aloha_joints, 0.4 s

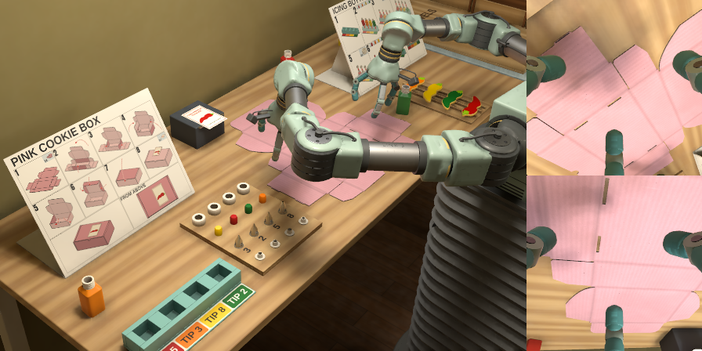R joints 89 22 -81 92 -130 108 139, 548 -41 121, 14 13 -98, 22 96 16, 93, tips 0 -59 147, 45 26 147, -45 26 147. L joints 97 56 -91 98 -119 90 23, 572 309 136, 31 -13 -94, 95 14 29, 93, tips 0 60 147, 45 -26 147, -45 -26 147. Torso joints 309. Base. Camera -492 1375 1123, 59 -56 -59, -68 -73 1
[1.685, 0.977, -1.584, 1.710, -2.075, 1.564, 0.409, 0.66, 0.000, 0.060, 0.147, 0.045, -0.026, 0.147, -0.045, -0.026, 0.147, 1.560, 0.375, -1.417, 1.610, -2.264, 1.877, 2.428, 0.65, 0.000, -0.059, 0.147, 0.045, 0.026, 0.147, -0.045, 0.026, 0.147, 0.309, 0.000, 0.000, 0.000]

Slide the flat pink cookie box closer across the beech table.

[1.612, 0.804, -1.581, 1.539, -2.099, 1.496, 0.443, 0.53, 0.000, 0.046, 0.147, 0.039, -0.022, 0.147, -0.039, -0.022, 0.147, 1.496, 0.362, -1.360, 1.272, -2.284, 1.694, 2.323, 0.53, 0.000, -0.045, 0.147, 0.039, 0.022, 0.147, -0.039, 0.022, 0.147, 0.309, 0.000, 0.000, 0.000]
